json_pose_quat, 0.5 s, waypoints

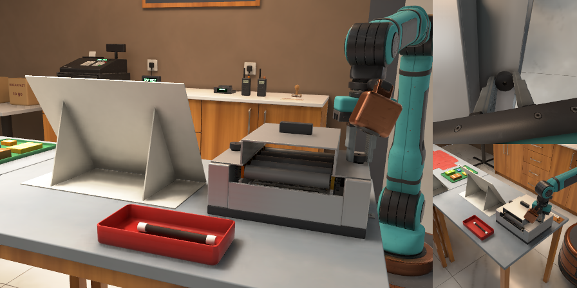R 692 148 109, 0 0 -100, -73 68 0, 27. Camera 1440 533 296, -66 -73 -21, -75 67 3
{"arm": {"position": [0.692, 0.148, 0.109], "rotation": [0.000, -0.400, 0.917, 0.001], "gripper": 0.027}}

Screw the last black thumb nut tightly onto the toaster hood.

{"arm": {"position": [0.691, 0.147, 0.109], "rotation": [0.001, 0.199, 0.980, 0.001], "gripper": 0.000}}
